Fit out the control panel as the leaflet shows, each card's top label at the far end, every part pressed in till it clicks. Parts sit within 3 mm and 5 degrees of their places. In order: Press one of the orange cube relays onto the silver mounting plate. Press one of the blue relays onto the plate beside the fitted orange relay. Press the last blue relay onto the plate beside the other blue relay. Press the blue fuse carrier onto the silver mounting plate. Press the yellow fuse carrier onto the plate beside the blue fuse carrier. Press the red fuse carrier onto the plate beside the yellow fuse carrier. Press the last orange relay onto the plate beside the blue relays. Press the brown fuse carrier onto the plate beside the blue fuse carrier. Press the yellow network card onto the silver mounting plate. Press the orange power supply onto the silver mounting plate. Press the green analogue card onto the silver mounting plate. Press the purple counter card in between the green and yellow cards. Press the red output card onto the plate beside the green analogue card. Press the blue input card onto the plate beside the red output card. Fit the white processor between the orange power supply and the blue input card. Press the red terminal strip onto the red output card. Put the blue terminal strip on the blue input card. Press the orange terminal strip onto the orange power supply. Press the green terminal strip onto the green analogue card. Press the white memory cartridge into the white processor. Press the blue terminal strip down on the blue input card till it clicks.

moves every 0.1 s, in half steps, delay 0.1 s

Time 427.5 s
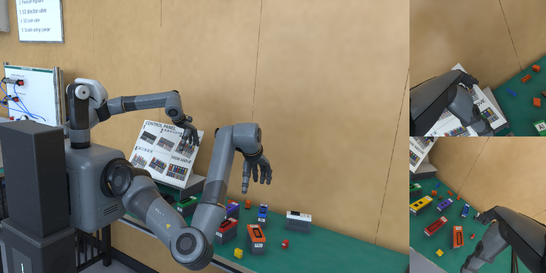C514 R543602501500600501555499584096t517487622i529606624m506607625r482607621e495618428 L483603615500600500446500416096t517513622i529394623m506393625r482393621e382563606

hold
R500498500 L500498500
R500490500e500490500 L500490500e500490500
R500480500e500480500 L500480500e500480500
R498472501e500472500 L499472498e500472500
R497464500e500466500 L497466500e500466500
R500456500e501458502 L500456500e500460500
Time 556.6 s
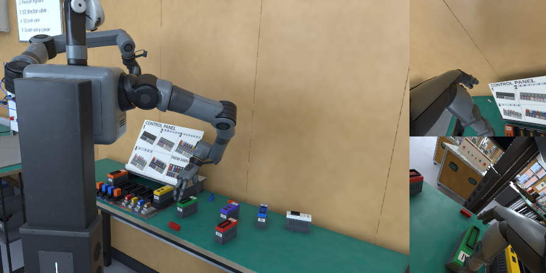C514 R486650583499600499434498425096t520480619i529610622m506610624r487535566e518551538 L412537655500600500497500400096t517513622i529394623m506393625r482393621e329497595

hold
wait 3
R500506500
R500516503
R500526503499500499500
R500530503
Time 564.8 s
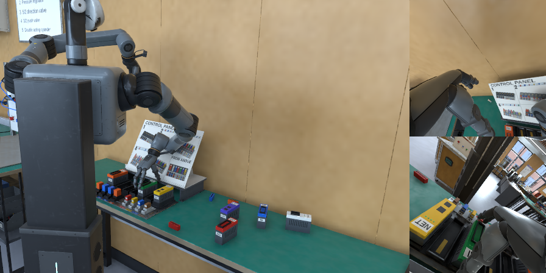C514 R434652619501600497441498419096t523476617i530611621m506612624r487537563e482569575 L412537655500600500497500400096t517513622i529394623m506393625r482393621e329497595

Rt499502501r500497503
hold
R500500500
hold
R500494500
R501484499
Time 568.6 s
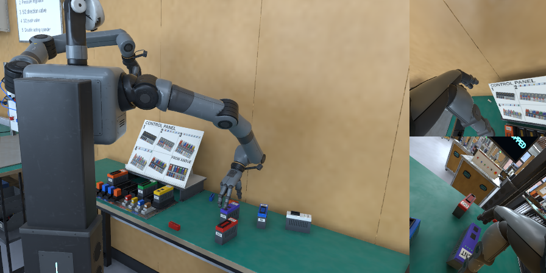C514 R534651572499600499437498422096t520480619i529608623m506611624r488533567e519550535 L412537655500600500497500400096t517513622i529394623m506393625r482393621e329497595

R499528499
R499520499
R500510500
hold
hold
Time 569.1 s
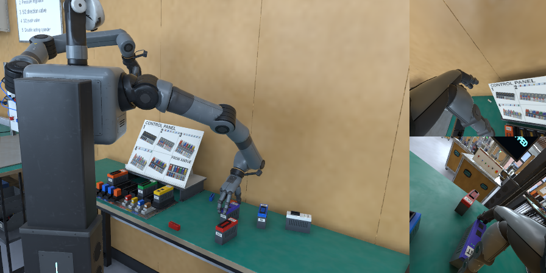C514 R534658571499600499437498422096t520480619i529608623m506611624r488533567e517555536 L412537655500600500497500400096t517513622i529394623m506393625r482393621e329497595

hold
R499500499t496512504i499494502m500492500r499507499
hold
R499498499i500499500
Rt500502501m500494501
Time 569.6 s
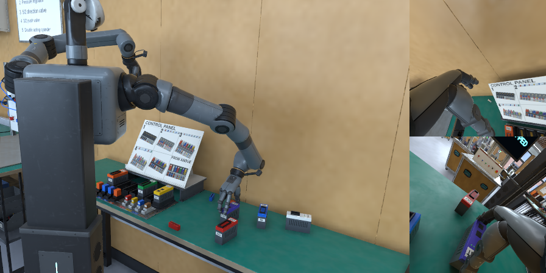C514 R534657571499600499437498422096t517485621i529604624m506603624r487539566e517554536 L412537655500600500497500400096t517513622i529394623m506393625r482393621e329497595

Rm500494500
Rt501511503i500497501m500497500
R500498500t500526506i499491503m500492501r500501498
Rt500541506i499484504m500485501r500500497
Rt501544505i499481504m500480500r500500497
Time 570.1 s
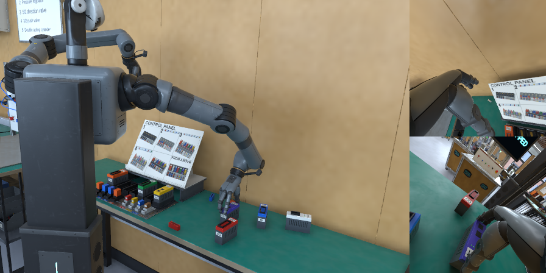C514 R534657571499600499437498422096t516487621i529604624m506602624r487541565e518554536 L412537655500600500497500400096t517513622i529394623m506393625r482393621e329497595

Rr500500497
Ri499480504m500478500r500500497
Ri499480504r500500497
R497498500i499480504r500500497
R496492501
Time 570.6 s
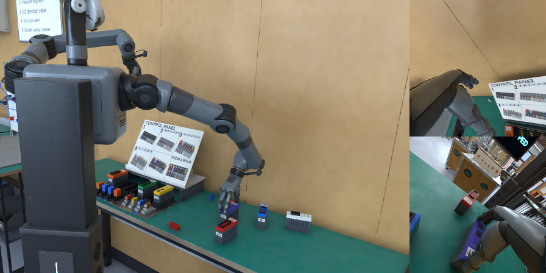C514 R534657571499600499437499422096t515489622i529603624m506602625r487540560e518554536 L412537655500600500497500400096t517513622i529394623m506393625r482393621e329497595

R486482505i499480504r500501498
R467472514
R443466526500498500500
R420458537i499480504r500501498
R402456545499498501500
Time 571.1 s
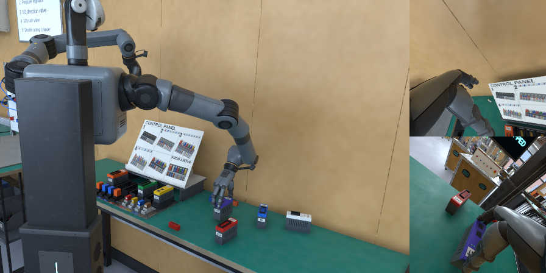C514 R525651575499600499438499422096t515489623i529603624m506602625r487541558e519550535 L412537655500600500497500400096t517513622i529394623m506393625r482393621e329497595

R397454547499498501500
R392454549499498501500
R394454550500498500500
R392456549500496500500
R392454549t504540504r500501500
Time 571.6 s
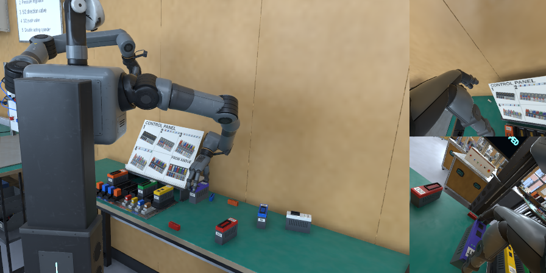C514 R496639588500600499439499420096t515490623i529603624m506602625r487542556e519546539 L412537655500600500497500400096t517513622i529394623m506393625r482393621e329497595

R391454550
R391454550500498503500
R392458549
R392460549500498500500
R397474547500496500500
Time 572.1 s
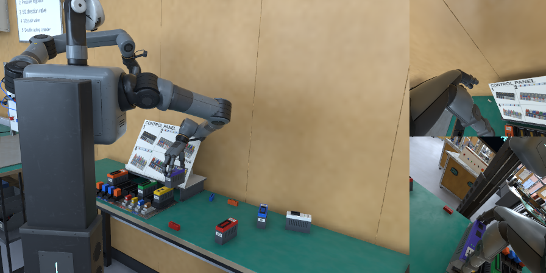C514 R467628602499600498441498419096t517489622i529603624m506602625r486543556e514550551 L412537655500600500497500400096t517513622i529394623m506393625r482393621e329497595

R402498545
R420530537
R443560524
R468576513
R489574502
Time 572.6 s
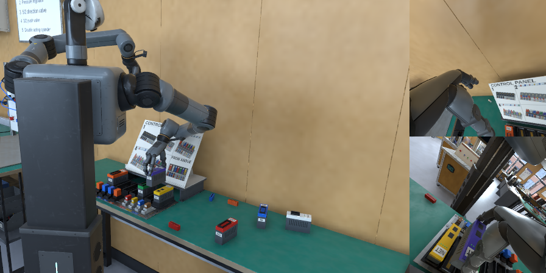C514 R445637612499600497442497418096t517489622i529603624m506602625r486543556e499561566 L412538655500600500497500400096t517513622i529394623m506393625r482393621e329497595

R499558499t502540504
R501536499
R501516499
hold
hold
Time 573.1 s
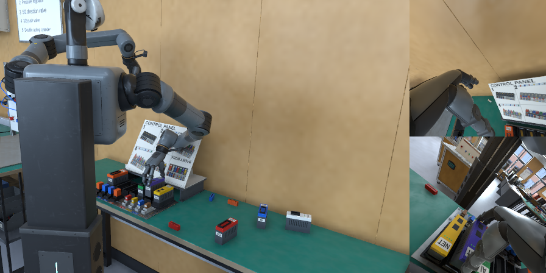C514 R445646611499600498442497418096t516489622i529603624m506602625r486543556e496565567 L412537655500600500497500400096t517513622i529394623m506393625r482393621e329497595

R500498500
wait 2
R501506499503502500500
R503512500506504500500
R503516500
R500518500
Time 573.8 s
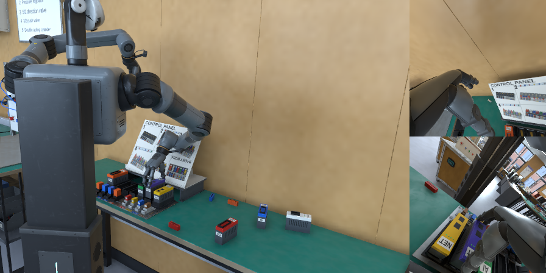C514 R446648612499600500441499419096t516489622i529603624m506602625r486543556e496566566 L412537655500600500497500400096t517513622i529394623m506393625r482393621e329497595

R499526499
R500530500
R500536500t501539504i499479504
R500538500
R504534499
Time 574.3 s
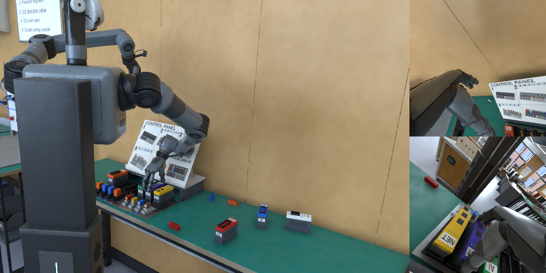C514 R445653612498600500441499420096t516489622i529603624m506602625r486543556e494568566 L412537655500600500497500400096t517513622i529394623m506393625r482393621e329497595

Rt501543503i499481504m500480500
hold
R500528500
hold
L500502506
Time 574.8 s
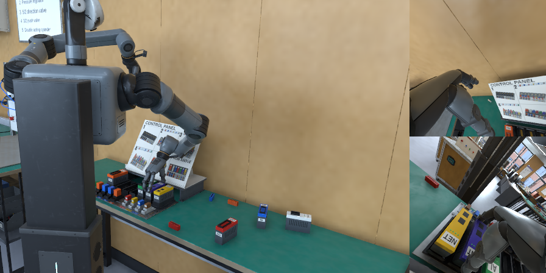C514 R446654612498600500441499420096t516489623i529604624m506602624r486543556e493569567 L412537654500600500497500400096t517513622i529394623m506393625r482393621e329497595

R500524500
R500508500
R500494500
R500492500
hold
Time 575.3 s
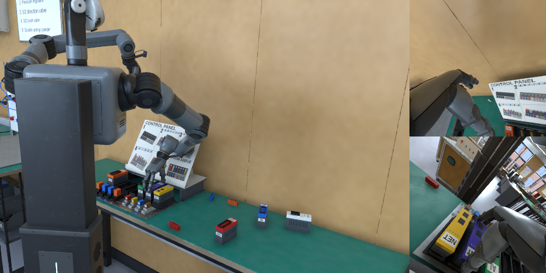C514 R446653612498600500441499419096t516490623i529604624m506602625r486543556e494568566 L412538655500600500497500400096t517513622i529394623m506393625r482393621e329498595

hold
hold
R497494500t504514503i500502499m500506500r500498504
Rt511486495i501509496m500511498
Rt515483493i501509496m500513497r500498503
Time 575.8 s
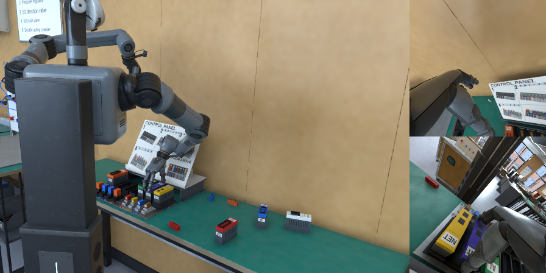C514 R446653612498600500441499420096t518491623i529606623m506606625r487542558e494568566 L412537655500600500497500400096t517513622i529394623m506393625r482393621e329497595

Rt515480491i501511495m500510498r500497503
Rt500492496i500503499m500500501
R501502499t492502501i500498501m500495501r500497502
Rt489505502m500494501r500497503
Rt494505503r500497503
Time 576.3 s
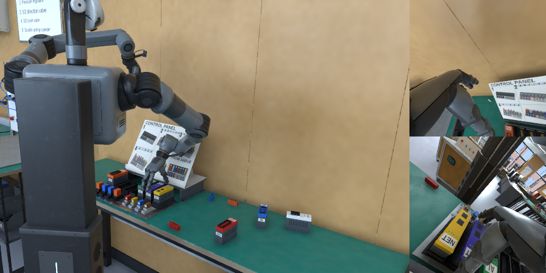C514 R446652612499600501441500419096t525475617i530614620m506612624r487538563e494568566 L412537655500600500497500400096t517513622i529394623m506393625r482393621e329497595

Rt497503502i500499501r500497503 L500500500
Rr500497503
hold
hold
R500494500
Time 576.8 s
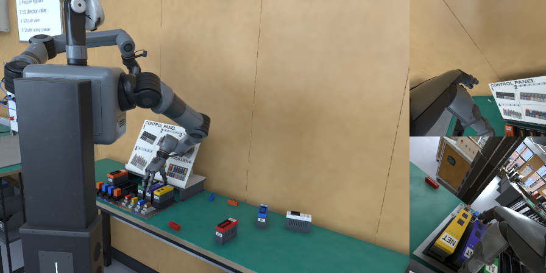C514 R446653612499600500441500419096t521479619i530610622m506610624r488533567e495568566 L412537655500600500497500400096t517513622i529394623m506393625r482393621e329497595

R501486499
R509472492
R522462480
R542462460499502501500
R561470443
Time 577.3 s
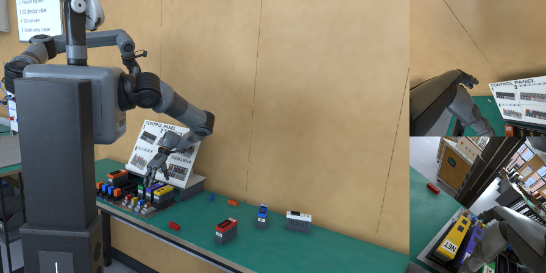C514 R449646609499600501441500419096t521479619i529610622m506610624r488533567e499565564 L411538655500600500497500400096t517513622i529394623m506393625r482393621e329497595

R576486429
R585498421499502501500
R586506417497504500500
R586508417
R586508417
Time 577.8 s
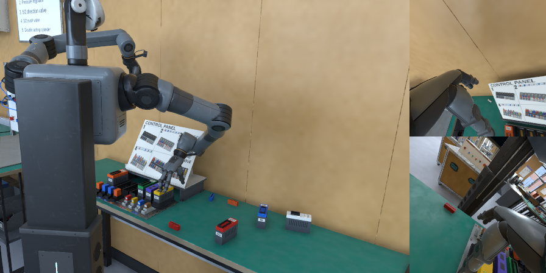C514 R470644589499600500439499421096t521479619i529610622m506610624r488533567e514555546 L412537655500600500497500400096t517513622i529394623m506393625r482393621e329497595

R588508418499502501500
R588508418499504501500
R588508418
R588508418499502499500
R588508418499504499500
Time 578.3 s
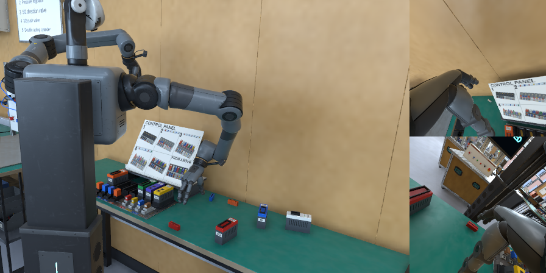C514 R494647566498600500437498422096t521479619i529610622m506610624r488533567e522541530 L412537655500600500497500400096t517513622i529394623m506393625r482393621e329497595

R588508418
R588508418499502501500
R583508419499502501500
R579508426
R564506440499502499500
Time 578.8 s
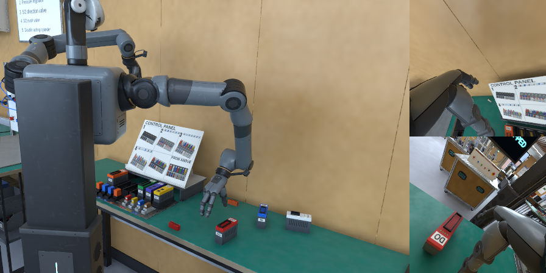C514 R520649543498600499436498423096t521479619i530610622m506610624r488533567e523530520 L412537655500600500497500400096t517513622i529394623m506393625r482393621e329497595

R550504454
R532502470
R516502482
hold
hold
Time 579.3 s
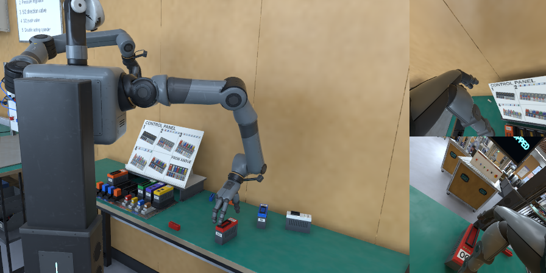C514 R528650535498600498435498424096t521479619i530610622m506610624r488533567e523529518 L412537655500600500497500400096t517513622i529394623m506393625r482393621e329497595

hold
hold
R500500500
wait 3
R500506500
R500516500501502499500
R499526499
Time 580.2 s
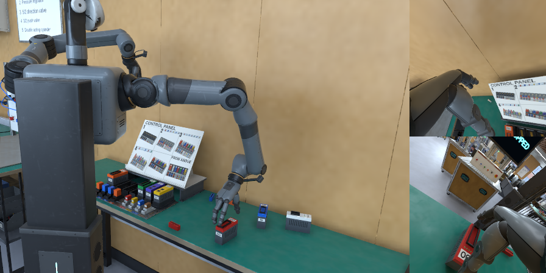C514 R528651535499600498435498424096t521479619i530610622m506610624r488533567e523529518 L412537655500600500497500400096t517513622i529394623m506393625r482393621e329497595

R501530499
R500528500
R500520500
R500510500
hold
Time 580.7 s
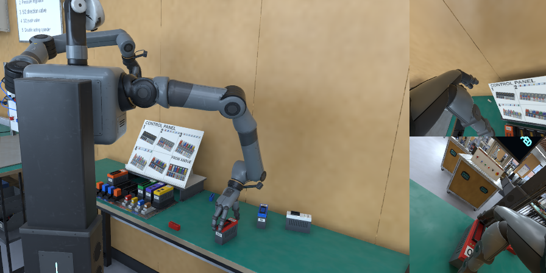C514 R528658535499600499434498424096t521479619i530610622m506610624r488533567e523536518 L412537655500600500497500400096t517513622i529394623m506393625r482393621e329497595

hold
Rt496510504i499494503m500494501r499507499
R500498497t496512504i499492503m500492501
hold
Rt499503501m500495500
Rt500510503i499494502m500497500
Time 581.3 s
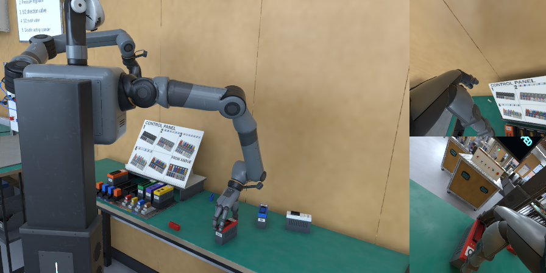C514 R528657535499600499434498424096t517487621i529605624m506603624r487540566e523536518 L412537655500600500497500400096t517513622i529394623m506393625r482393621e329497595

R500498500t500525505i499487503m500490501r500501498
Rt501540505i499480504m500483501r500500497
Rt502543503i498478504m500480500r500500497
Rt502541503i498477504r500500497
Ri498477504m500479500r500500497
Rt503540503i498477504r500500497
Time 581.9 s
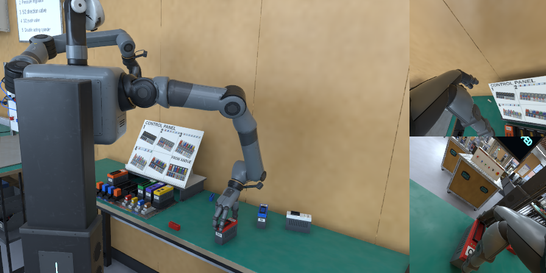C514 R528657535499600499434499424096t516491623i529604624m506603625r487540562e523536518 L412537655500600500497500400096t517513622i529394623m506393625r482393621e329497595

R497494503i498477504r500500497
R493488507
R480480519r500501498
R462474533
R442468552500498500500
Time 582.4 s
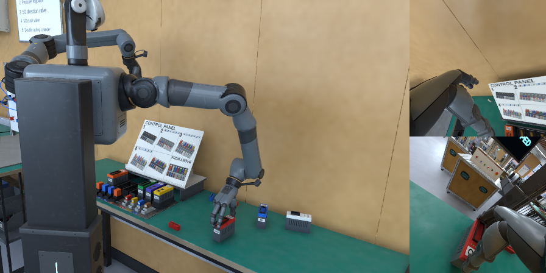C514 R525655538499600499434499424096t516491623i529604624m506603625r487541558e523534518 L412537655500600500497500400096t517513622i529394623m506393625r482393621e329497595

R424468565r500501498
R415468576500498500500
R411468581
R410468582500498500500
R408466580499496501500
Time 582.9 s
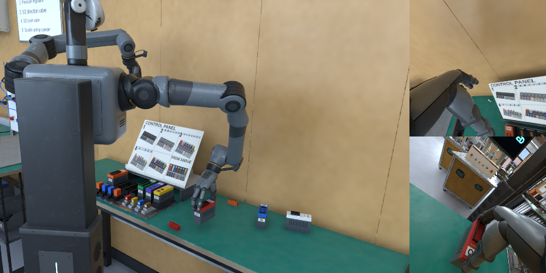C514 R504646557500600499436499423096t516491623i529604624m506603625r487542556e523533523 L412537655500600500497500400096t517513622i529394623m506393625r482393621e329497595

R408466580
R408466580500498500500t504540503r500501500
R410468582500498500500
R410468582501496501500
R410468582e477538566
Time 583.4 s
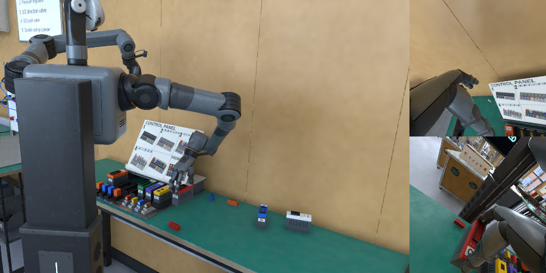C514 R479637579499600499438498422096t517491623i529604624m506603625r486543556e521543534 L412537655500600500497500400096t517513622i529394623m506393625r482393621e329497595

R408466580500498500500
R408466580500498500500
R408468580500498500500
R410466582501498499500
R410468582503496500500
